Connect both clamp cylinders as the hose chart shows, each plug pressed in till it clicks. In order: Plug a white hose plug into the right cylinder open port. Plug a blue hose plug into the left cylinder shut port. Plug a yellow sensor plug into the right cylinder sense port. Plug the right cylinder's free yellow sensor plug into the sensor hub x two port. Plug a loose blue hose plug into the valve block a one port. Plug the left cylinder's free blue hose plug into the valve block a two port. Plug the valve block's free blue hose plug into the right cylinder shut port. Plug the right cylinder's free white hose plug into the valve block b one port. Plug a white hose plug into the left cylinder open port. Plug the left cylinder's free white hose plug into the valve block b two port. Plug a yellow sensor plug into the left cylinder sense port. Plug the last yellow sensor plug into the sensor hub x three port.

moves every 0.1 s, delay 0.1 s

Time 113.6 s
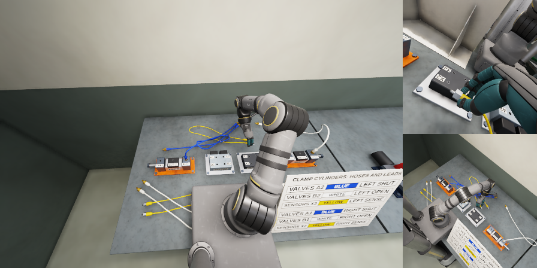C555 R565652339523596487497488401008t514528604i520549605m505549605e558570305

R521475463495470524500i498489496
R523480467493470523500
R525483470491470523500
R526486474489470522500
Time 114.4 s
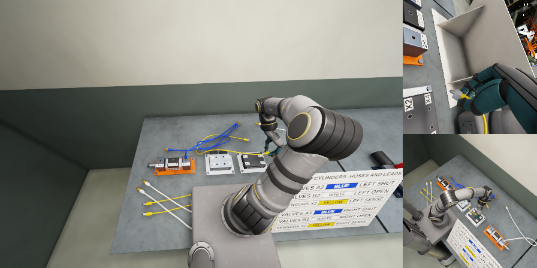C555 R579639318484595473565489424007t514529604i520549605m506549605e558555283

R531498489482471516500
R532499492481470514500
R533500495480470513500t501519493i498490496m499490496
R534502498478470511500t502521491i498489495m499489495
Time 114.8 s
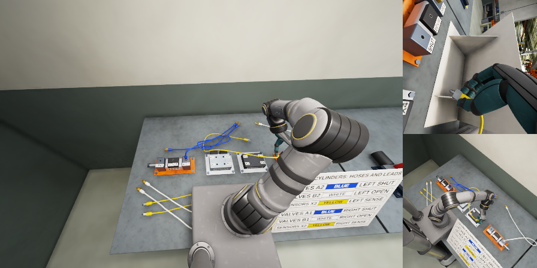C555 R589638313480584449587492451007t514529604i520549605m506549605e561556284

R534504501477470509500t502522491
R535506505477470507500
R537507509477470505500
R539509514476470504500
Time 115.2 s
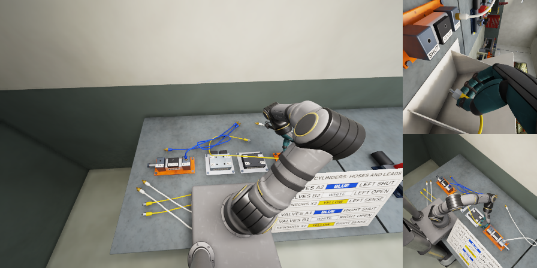C554 R599636317492566425599495485007t515528604i520549605m506548605e564558292

R541511519476470502500
R545514526478473500500
R550517535483478499500
R548521538489485498500
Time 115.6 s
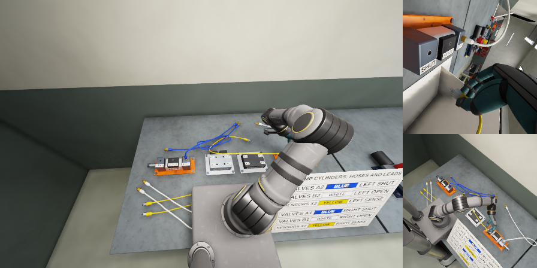C555 R613640316513547413599498514007t516528604i521549605m506547605e570567294

R540523536494491498500
R527520527
R514513516
R506506507t499523491
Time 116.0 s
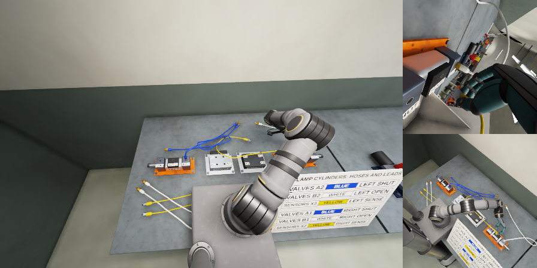C554 R627645333529535411595500531007t516528604i521549605m506548605e574577307

Rt498520493i498490497m498492496
Rt498516494i498492497m499493496
Rm499493497
hold
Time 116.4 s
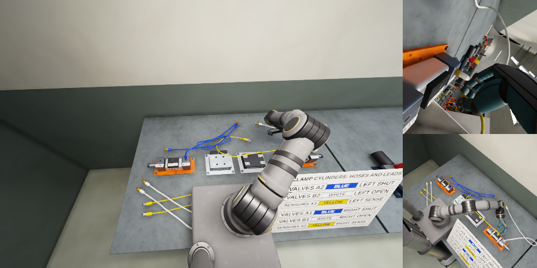C554 R629647335530535411595500532007t516528605i521549605m505548605e574579308

hold
hold
hold
hold
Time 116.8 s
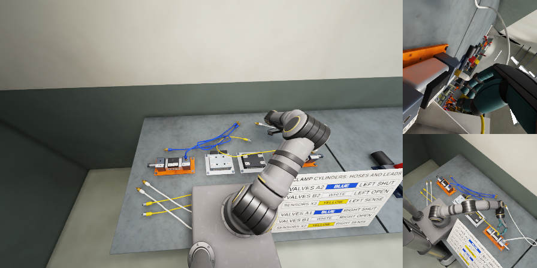C554 R629647335530535411595500532008t515528605i520549605m505548605e574579308

hold
hold
hold
hold
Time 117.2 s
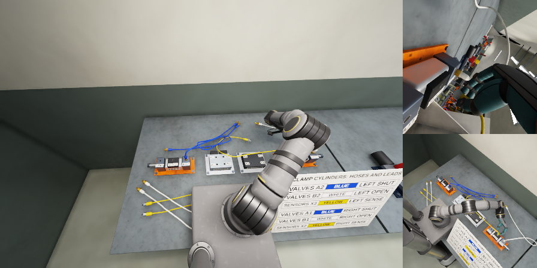C554 R629647335530535411595500532008t515528605i520549605m505548605e574579308

hold
hold
hold
hold
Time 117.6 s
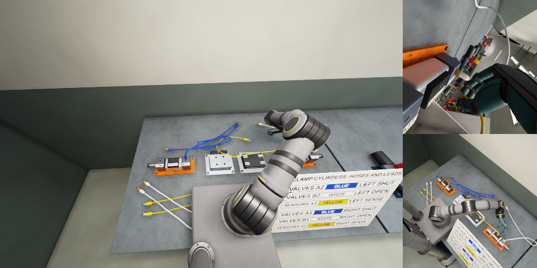C554 R629647335530535411595500532008t515528605i520549605m505548605e574579308

hold
hold
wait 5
R500503500498500501500
R500506500496500502500t498516494m499493496
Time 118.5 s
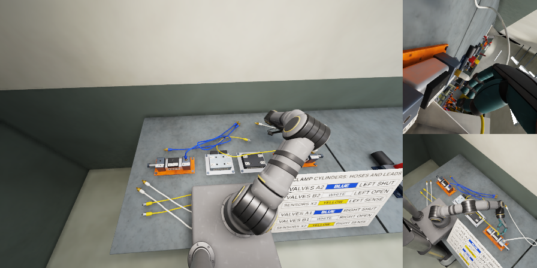C554 R629647335530535411595500532008t515528605i520549605m505548605e574579308

R500508500495500502500
R500508500495500502500
R500507500
R500506500
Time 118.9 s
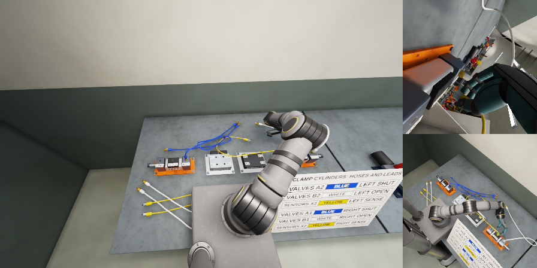C554 R629649335529531410595503532008t514528605i520548605m505548605e575581309

R499506500
R499507500
R500506500
R500504500
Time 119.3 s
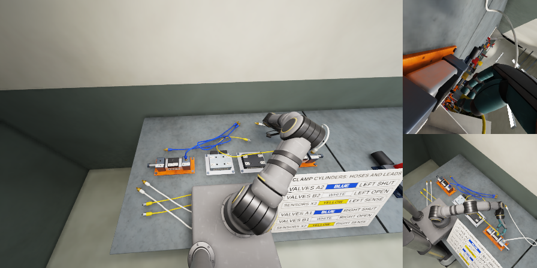C554 R629651335529530409595504532008t514528605i520548605m505548605e575583310

R500504500t500518493m500492496
R500505500t501520492i498492497m500491496
Rt502522491i498491496m500490495
Rt503523491i498490497
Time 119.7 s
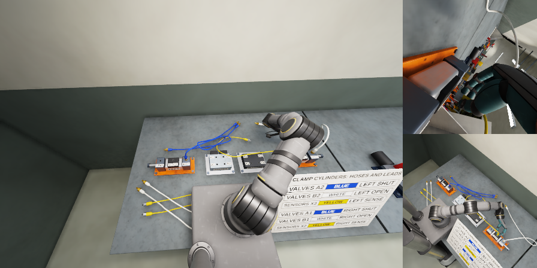C555 R630654330529530409595504531007t512528604i519548605m505548605e576586306

Rm500489495
Rt504523491
hold
hold
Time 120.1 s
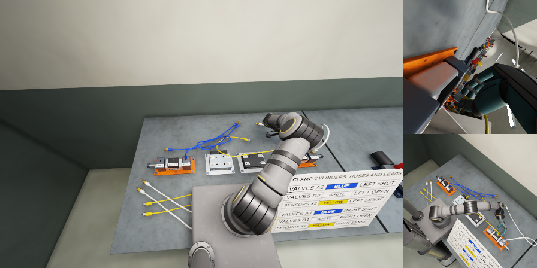C555 R630654330529530409595503531007t511528604i519548605m505548605e576586306

R500500498
R500497498t505523491i499490496
R500494499
R500491500e502495495
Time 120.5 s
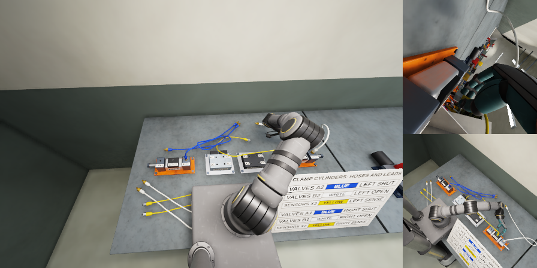C555 R630654330529530409595504531007t512528604i520548605m506548605e576585306

R500492500t503516494i499493497m499492496
Rt503516494i498493497
hold
hold
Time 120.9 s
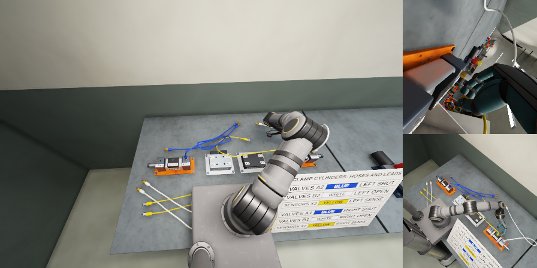C554 R629649335529530409595504532008t514528605i520548605m505548605e575582309

hold
hold
hold
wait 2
R500499501503500504500
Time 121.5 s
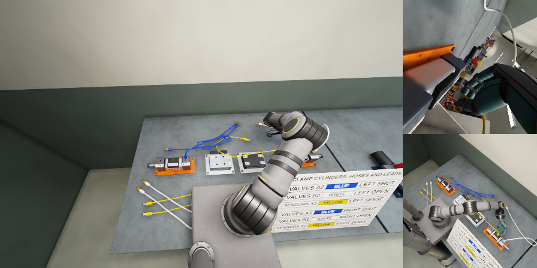C554 R629649335529530409595504532008t515528604i520549605m505548605e575582309

R500498501506500507500
R500498501507500508500
R500500501506500507500
R500503501504500505500
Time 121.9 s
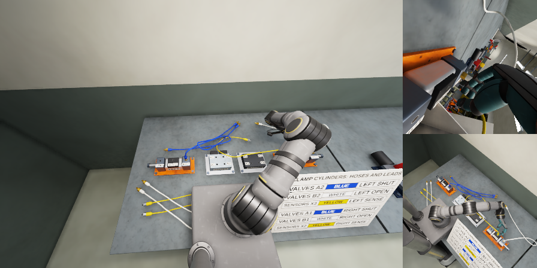C554 R629649335527536411594508532008t515528604i520549605m505548605e576580307

R500505501
R500506500
R500506500
R500505500
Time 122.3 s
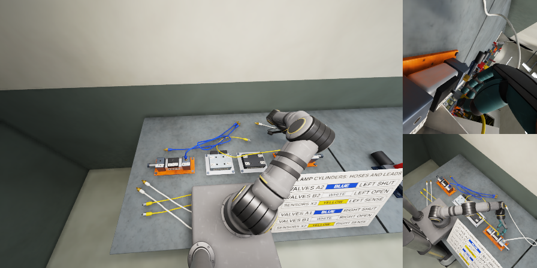C554 R629651335526540412594511532008t515528604i520549605m505548605e577579306

R500504500
R501505499t502517494i499491497
R501505499t502520492i499490496m499491495
Rt503522491m499490495
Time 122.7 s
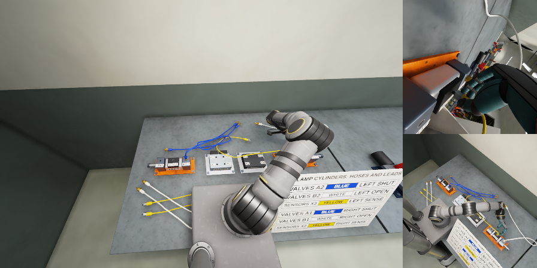C555 R630654330525540412594510532007t514528604i520548605m505548605e578582302

R500504499t504523491i498490496
hold
hold
R500503499
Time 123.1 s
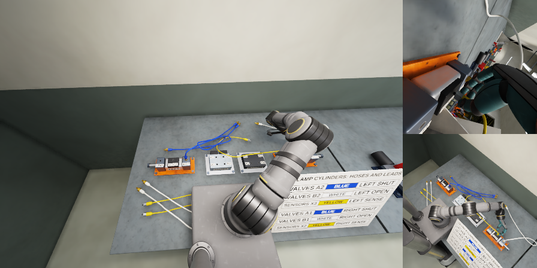C555 R630655331525540412594510532007t513528605i520548605m505548605e578583302

R501504499
R501505498
R501506498
R501506498
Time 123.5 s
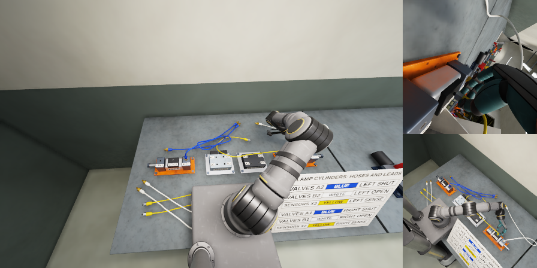C555 R630655331525540412594510532007t513528604i520548605m505548605e578583302

R501506498
R500506498t507523490i498490496
hold
hold
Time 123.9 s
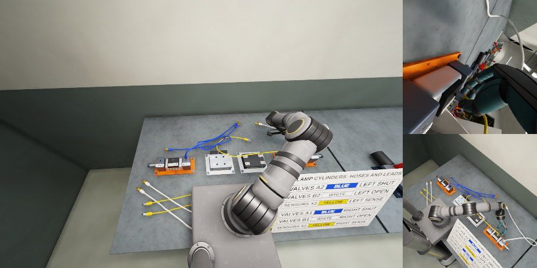C555 R631655331525540412594510532007t511528604i520547605m504548605e579583303

hold
hold
hold
hold
